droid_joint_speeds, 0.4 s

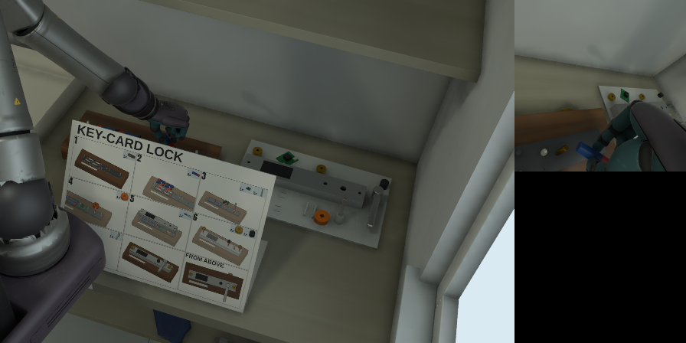R joints -47 44 -44 120 -40 0 91, 509 13 917, 0 -1 -100, 84 -54 0, 2, tips 15 34 124, 16 58 126, 7 45 63, -10 42 56, -22 41 51. Torso joints 738. Base. Camera -358 -563 1938, 63 26 -73, 46 -88 9

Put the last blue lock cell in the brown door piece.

[-0.38, -0.08, 0.00, 0.01, -0.40, -0.33, -0.17, 1.00, 0.000, 0.000, 0.000, 0.000, 0.000, 0.000, 0.000, 0.000, 0.000, 0.000, 0.000, 0.000, 0.000, 0.000, 0.000, 0.001, 0.000, 0.000, 0.000]
